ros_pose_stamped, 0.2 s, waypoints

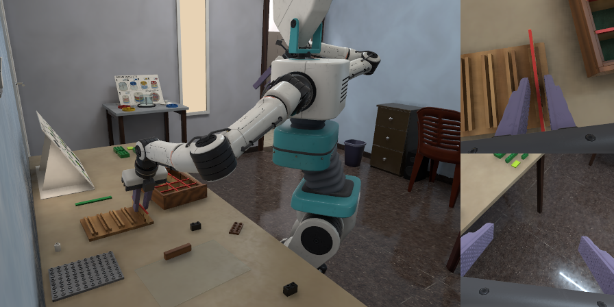R 352 -401 377, 68 3 -73, -7 -99 -11, 128. L 506 336 44, 39 -24 -89, -53 -85 0, 22. Base. Camera -183 1135 553, 39 -87 -30, -91 -42 1
right_pose: {position: {x: 0.3517, y: -0.4007, z: 0.3773}, orientation: {x: -0.929, y: 0.052, z: -0.364, w: 0.039}}
right_gripper: {position: 0.1280}
left_pose: {position: {x: 0.5058, y: 0.3358, z: 0.0442}, orientation: {x: 0.935, y: -0.266, z: 0.226, w: 0.065}}
left_gripper: {position: 0.0221}
base: {forward: 0.0000, left: 0.0000, turn_left: 0.000}

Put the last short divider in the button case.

right_pose: {position: {x: 0.3515, y: -0.4008, z: 0.3774}, orientation: {x: -0.929, y: 0.052, z: -0.364, w: 0.038}}
left_pose: {position: {x: 0.5053, y: 0.3349, z: 0.0429}, orientation: {x: 0.935, y: -0.266, z: 0.227, w: 0.065}}
